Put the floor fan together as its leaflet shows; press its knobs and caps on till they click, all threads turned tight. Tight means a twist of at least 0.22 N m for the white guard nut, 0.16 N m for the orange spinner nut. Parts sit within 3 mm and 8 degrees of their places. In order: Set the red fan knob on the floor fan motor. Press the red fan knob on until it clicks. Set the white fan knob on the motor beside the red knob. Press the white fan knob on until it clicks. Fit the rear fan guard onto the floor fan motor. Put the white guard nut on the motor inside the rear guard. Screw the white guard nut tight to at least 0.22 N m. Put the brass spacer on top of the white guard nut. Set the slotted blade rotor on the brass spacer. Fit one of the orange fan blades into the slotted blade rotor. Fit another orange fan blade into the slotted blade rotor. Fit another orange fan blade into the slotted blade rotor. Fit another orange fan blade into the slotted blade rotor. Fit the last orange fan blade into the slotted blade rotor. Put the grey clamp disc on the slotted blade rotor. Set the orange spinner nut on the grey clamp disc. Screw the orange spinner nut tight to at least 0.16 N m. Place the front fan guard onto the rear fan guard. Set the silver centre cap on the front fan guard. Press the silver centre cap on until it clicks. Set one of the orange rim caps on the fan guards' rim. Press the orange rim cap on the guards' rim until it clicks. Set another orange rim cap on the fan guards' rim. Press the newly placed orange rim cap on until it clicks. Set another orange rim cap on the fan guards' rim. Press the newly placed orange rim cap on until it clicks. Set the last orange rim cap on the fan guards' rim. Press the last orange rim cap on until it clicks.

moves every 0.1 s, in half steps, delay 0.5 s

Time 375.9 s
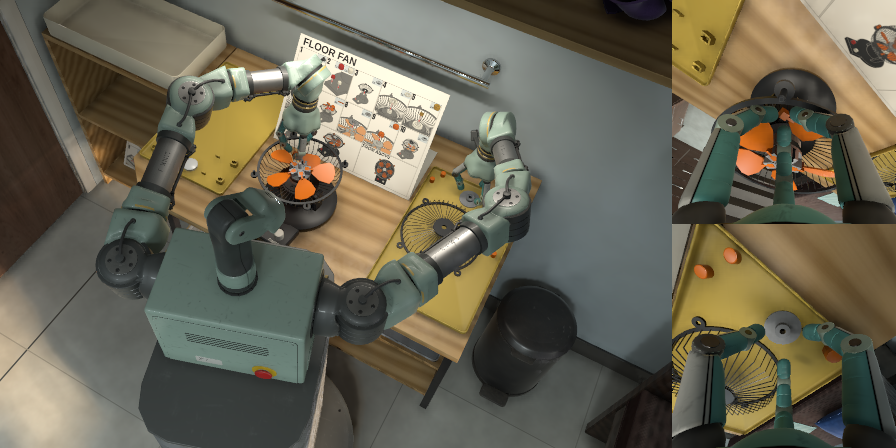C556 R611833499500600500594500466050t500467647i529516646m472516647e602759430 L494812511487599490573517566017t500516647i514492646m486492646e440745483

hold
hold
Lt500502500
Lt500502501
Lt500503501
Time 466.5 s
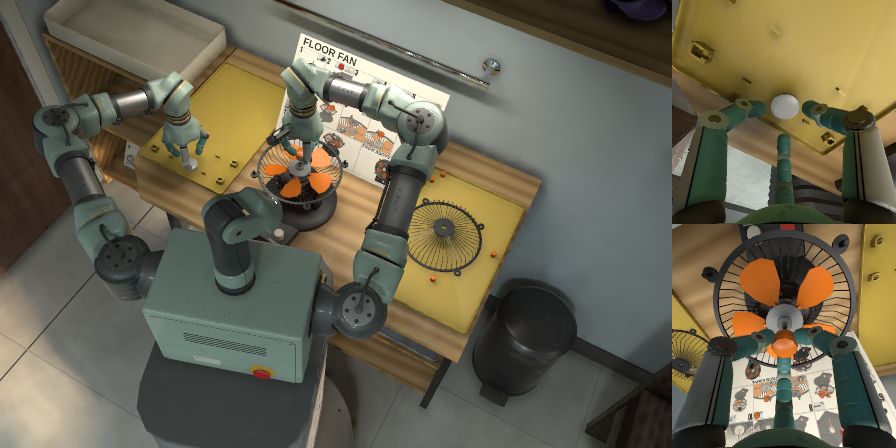C556 R499796495500600500475500597025t500479646i519510646m482510646e558729456 L423833519500600500577500564048t500532646i527484646m473484647e372759472

R492522487
R492528487
R496522492
R500516497500500500500i489494495m510493495
R501514498
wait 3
R502486497
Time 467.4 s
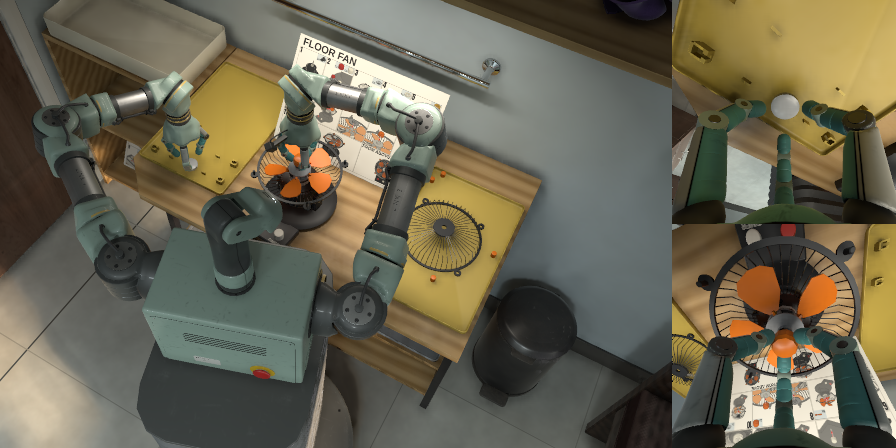C556 R498800494500600500475500597025t500479646i519510646m482510646e558732457 L423833519500600500577500564048t500532646i527484646m473484647e372759472

R502474497
R506466502
R509460504
R511464505
R509482501t500505498m506498498
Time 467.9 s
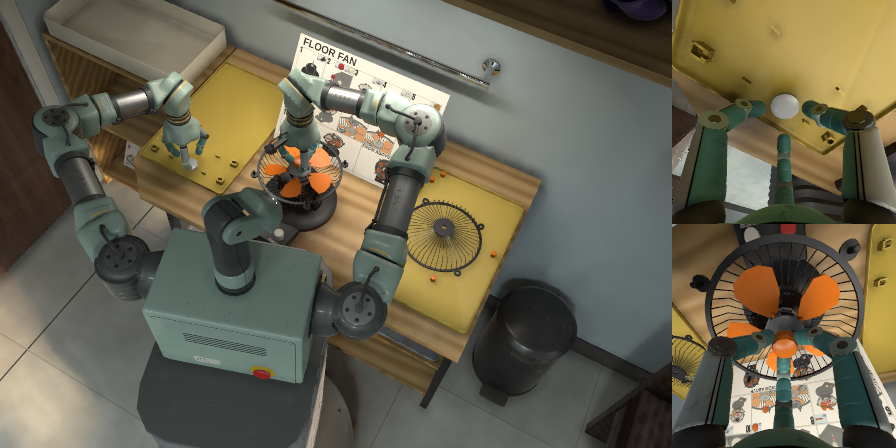C556 R498802494500600500475500597025t500480646i518511646m482510646e557733458 L423833519500600500577500564048t500532646i527484646m473484647e372759472

Rt500503500i496498499m504499499
Rt500495504i506504505m495504505
R501498498t500497504i504503505m496502505
Rt500499503i502502504m497501504
Rt500503501m502499502
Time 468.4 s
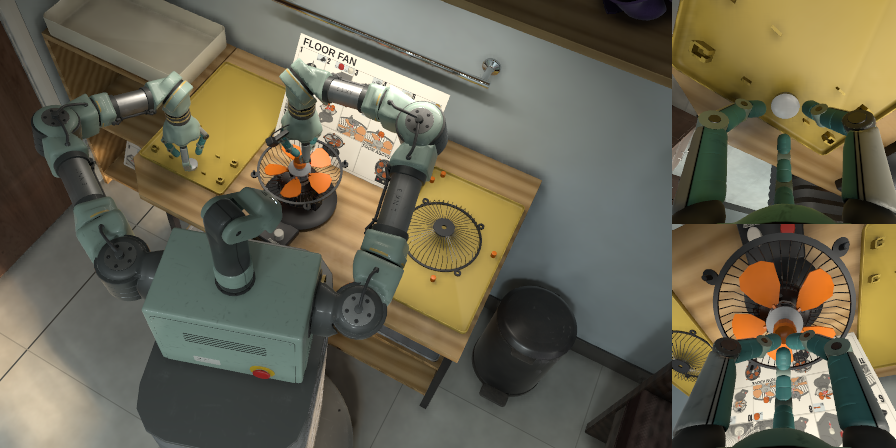C556 R499796495500600500475500597005t500488643i509505642m491504642e558730456 L423832519500600500577500564048t500532646i527484646m473484647e372759472

Rt500505500i497498500m504498500
Rt500506500i496498500m505498500
Rt500505500i496498500m505497500
Rt500501500i501500500m500499500
R501498496t500488500i509505500m490505500
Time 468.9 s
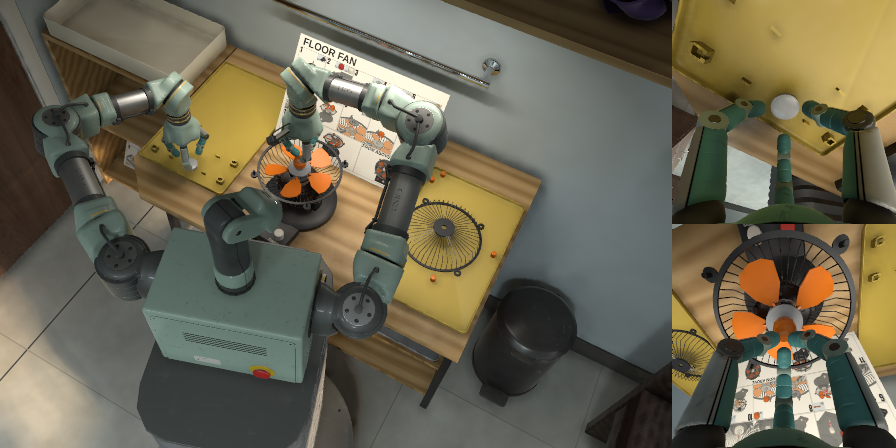C556 R499796496500600500475500597011t500486647i512507646m489506646e557729456 L423833519500600500577500564048t500532646i527484646m473484647e372759472

R499498494t500480499i516509500m482510499
R498498493
R498496493
R498496493t500496500
R498496493
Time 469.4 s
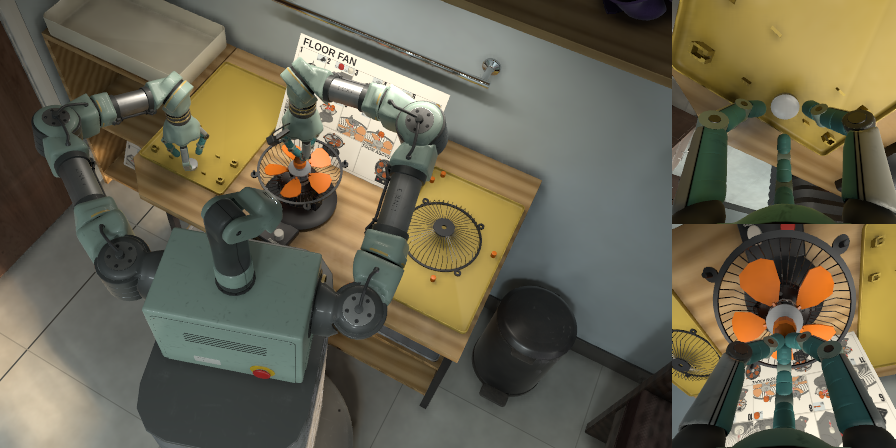C556 R499796496500600500475500597002t500491647i509505646m493504647e557729456 L423833519500600500577500564048t500532646i527484646m473484647e372759472

R498498493
R498498493
hold
hold
R500506497
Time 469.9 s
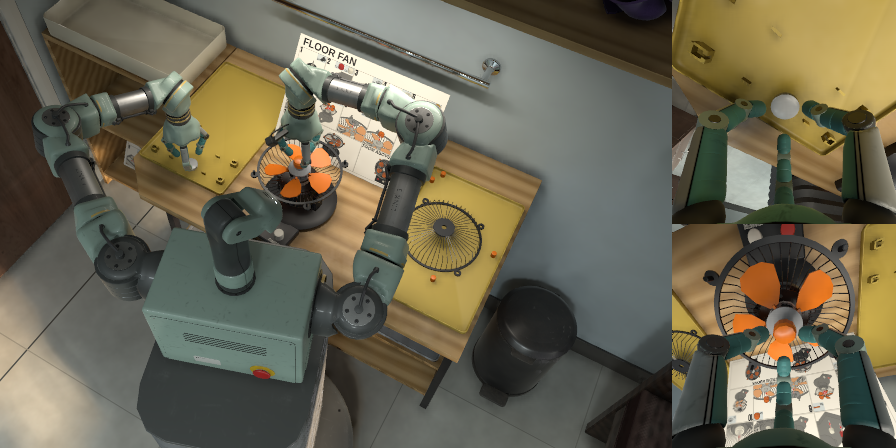C556 R498796495500600500475500597040t500472646i524514647m476514646e557729456 L423833519500600500577500564048t500532646i527484646m473484647e372759472

R500514497
R501522498
R502522497
R502518497
R502514497
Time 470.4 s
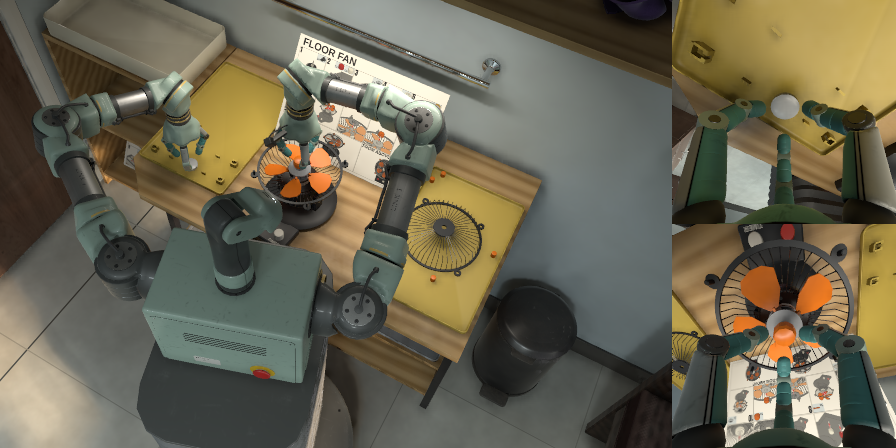C556 R498796494500600500475500597041t500471646i524514647m475514646e557729456 L423833519500600500577500564048t500532646i527484646m473484647e372759472

hold
Rt500501500i498499500m501499500
Rt500505500i495497500m504498500
R501498498500502500500
Rt500505500i495497500m504498500
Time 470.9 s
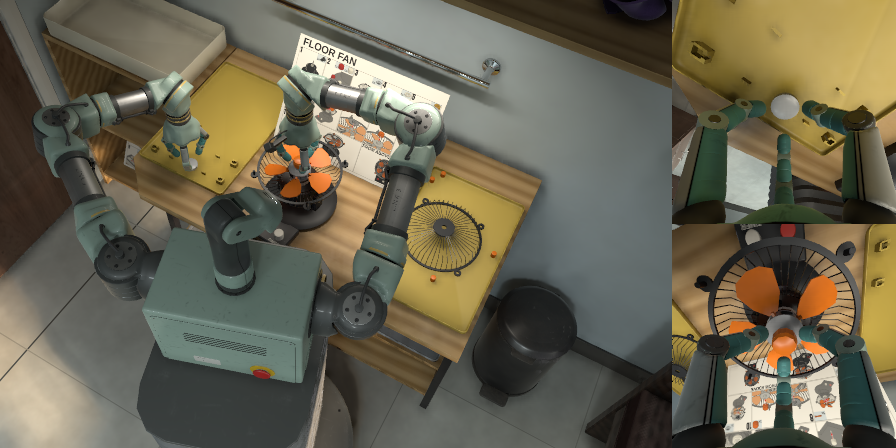C556 R498800494500600500475500597041t500471646i524514647m475514646e557732457 L423833519500600500577500564048t500532646i527484646m473484647e372759472

Rt500505500i495497500m504498500
Rt500505500i495497500m504498500
Rt500499500i500500499m504498500
Rt500503498i494497497m504497498
Rt500509496i488493494m510494495
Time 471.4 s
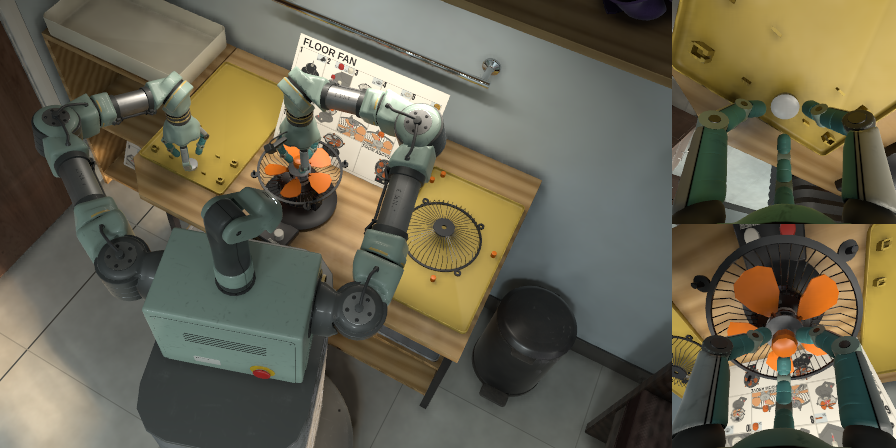C556 R498801494500600500475500597033t500476646i520512647m478513647e557732458 L423833519500600500577500564048t500532646i527484646m473484647e372759472

Rt500512495i485491492m513493493
Rt500510497i487493494m510494495
Rm510494495
hold
hold
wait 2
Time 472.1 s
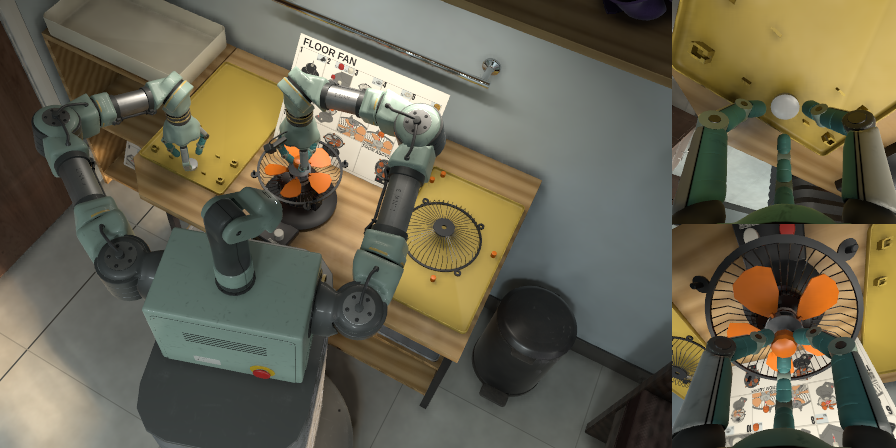C556 R498801494500600500476500597026t500479646i518510647m482511646e557733458 L423833519500600500577500564048t500532646i527484646m473484647e372759472

hold
R500494497
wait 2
R501496498502550501500
R501498498502598501500
R501498498502636501500
R502500497502642501500t500511495i487492493m513494494
R502498497500644500500t500512494i486490492m514493493
R502498497500644500500t500513494i484489492m516493492
R501496498499644502500i484490491
R501496498502644501500t500511495i485491492m513492493e502524507
R501496498502644501500t500512494i483490491m515491492
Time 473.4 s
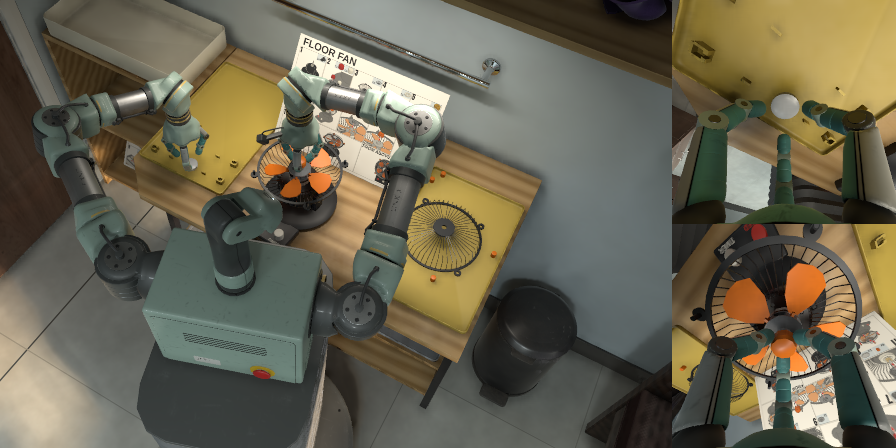C556 R497801494500600500520500598026t500479647i517510646m481510646e557734458 L423833519500600500577500564048t500532646i527484646m473484647e372759472

R502496497500644500500
R502496497500644500500t500512495m515491492
R501496496500644500500t500511495i485491492m513492493
R501496496500644500500t500510496i486492493m511493494
R501496496499644502500t500511495i485491492m513492493
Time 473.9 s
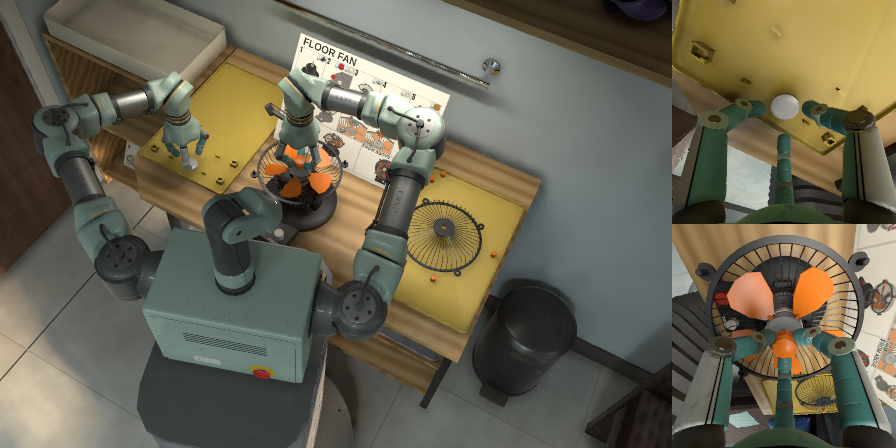C556 R497802494499600500596501527025t500480646i518510647m482511646e558737459 L423833519500600500577500564048t500532646i527484646m473484647e372759472

R501496496499644502500t500512495i483490491m514491493e500530507
R501496496499644502500
R501496496500642500500
R500496497498642499500
R500496497498644499500
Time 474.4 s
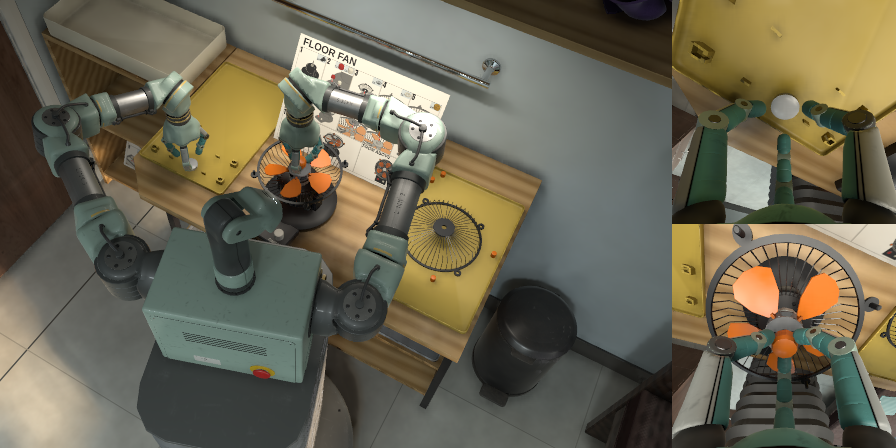C556 R498802494500600501569501427025t500479646i518510647m482511646e559741459 L423833519500600500577500564048t500532646i527484646m473484647e372759472

R500496497499644502500t500511495i484492492m512492494
R501496496499644502500t500513495i483491491m514491493e498540506
R501496496499644502500i482491491
R500496497499644502500
R500496497500644500500t500513494i483491491
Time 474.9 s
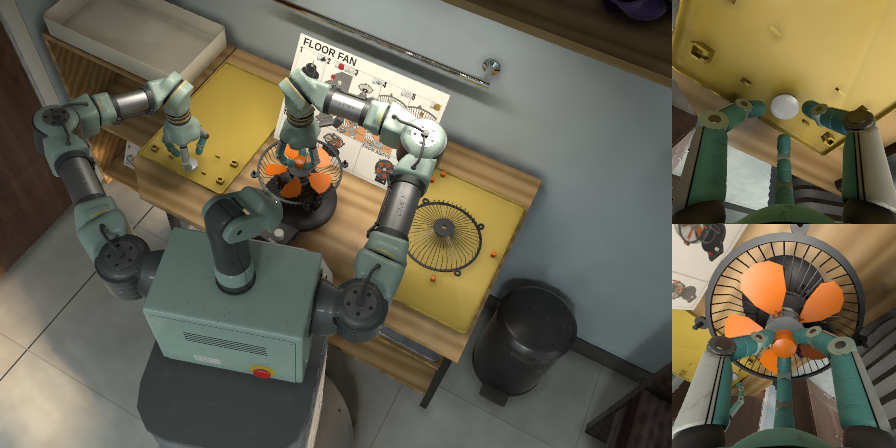C556 R498802494500600501468501405025t500479646i518509647m482511646e560747461 L423833519500600500577500564048t500532646i527484646m473484647e372759472

R500496497500642500500
R500496497500634500500
R500496497499596502500
hold
R500496497502514501500
